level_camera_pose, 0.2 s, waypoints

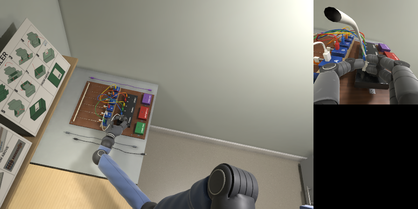R -68 1490 859, 25 27 93, 96 -15 -22, 0, tips 0 -13 159, 15 9 160, -15 11 161. Base. Camera 1557, 10 83 55, 99 -12 0
R483872465525527593596485478000t500500500i500500500m500500500 B500500500

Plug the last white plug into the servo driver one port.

R483873465525526593596484478000t500515490i500490494m500487493
